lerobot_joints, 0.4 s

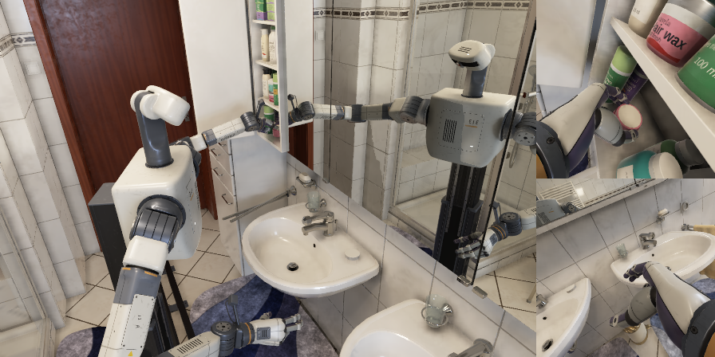R joints -23 50 -35 120 109 23 -15, 379 -142 142, 41 78 -46, 91 -39 15, 84, tips 15 -3 124, 23 96 126, 6 97 126, -10 40 66, -21 39 59. L joints -43 68 59 94 27 -57 126, 433 800 438, 84 25 -49, 32 -95 5, 53, tips 15 -13 124, 23 -80 125, 6 -83 126, -10 -43 56, -22 -42 51. Torso joints 890. Base. Camera 346 -1011 1066, 1 89 -45, 100 -4 -5
{"right_j1.pos": -22.7, "right_j2.pos": 49.6, "right_j3.pos": -34.7, "right_j4.pos": 120.0, "right_j5.pos": 109.4, "right_j6.pos": 22.7, "right_j7.pos": -14.8, "right_grip.pos": 87, "right_thumb_x.pos": 14.8, "right_thumb_y.pos": -2.5, "right_thumb_z.pos": 124.2, "right_index_x.pos": 23.3, "right_index_y.pos": 95.5, "right_index_z.pos": 125.6, "right_middle_x.pos": 5.8, "right_middle_y.pos": 96.7, "right_middle_z.pos": 125.6, "right_ring_x.pos": -9.7, "right_ring_y.pos": 39.8, "right_ring_z.pos": 66.2, "right_little_x.pos": -21.0, "right_little_y.pos": 39.1, "right_little_z.pos": 59.3, "left_j1.pos": -42.7, "left_j2.pos": 67.9, "left_j3.pos": 58.6, "left_j4.pos": 93.8, "left_j5.pos": 27.3, "left_j6.pos": -57.2, "left_j7.pos": 125.5, "left_grip.pos": 56, "left_thumb_x.pos": 14.8, "left_thumb_y.pos": -13.1, "left_thumb_z.pos": 124.4, "left_index_x.pos": 22.9, "left_index_y.pos": -79.8, "left_index_z.pos": 125.3, "left_middle_x.pos": 6.0, "left_middle_y.pos": -83.1, "left_middle_z.pos": 125.5, "left_ring_x.pos": -10.0, "left_ring_y.pos": -42.8, "left_ring_z.pos": 56.2, "left_little_x.pos": -21.8, "left_little_y.pos": -41.5, "left_little_z.pos": 50.9, "t1.pos": 889.8, "forward.pos": 0.0, "left.pos": 0.0, "turn_left.pos": 0.0}

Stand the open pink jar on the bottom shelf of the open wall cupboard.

{"right_j1.pos": -22.8, "right_j2.pos": 49.6, "right_j3.pos": -34.6, "right_j4.pos": 120.1, "right_j5.pos": 109.2, "right_j6.pos": 22.7, "right_j7.pos": -14.6, "right_grip.pos": 88, "right_thumb_x.pos": 14.9, "right_thumb_y.pos": -2.8, "right_thumb_z.pos": 124.0, "right_index_x.pos": 23.3, "right_index_y.pos": 95.6, "right_index_z.pos": 125.6, "right_middle_x.pos": 5.8, "right_middle_y.pos": 96.7, "right_middle_z.pos": 125.4, "right_ring_x.pos": -10.4, "right_ring_y.pos": 39.9, "right_ring_z.pos": 66.4, "right_little_x.pos": -21.0, "right_little_y.pos": 39.8, "right_little_z.pos": 58.4, "left_j1.pos": -41.8, "left_j2.pos": 72.1, "left_j3.pos": 53.3, "left_j4.pos": 88.9, "left_j5.pos": 26.8, "left_j6.pos": -54.1, "left_j7.pos": 129.9, "left_grip.pos": 40, "left_thumb_x.pos": 16.8, "left_thumb_y.pos": -39.0, "left_thumb_z.pos": 119.4, "left_index_x.pos": 22.2, "left_index_y.pos": -69.5, "left_index_z.pos": 124.2, "left_middle_x.pos": 6.4, "left_middle_y.pos": -66.9, "left_middle_z.pos": 122.3, "left_ring_x.pos": -10.1, "left_ring_y.pos": -43.0, "left_ring_z.pos": 56.2, "left_little_x.pos": -21.3, "left_little_y.pos": -41.1, "left_little_z.pos": 51.4, "t1.pos": 889.5, "forward.pos": -0.1, "left.pos": 0.2, "turn_left.pos": 0.0}
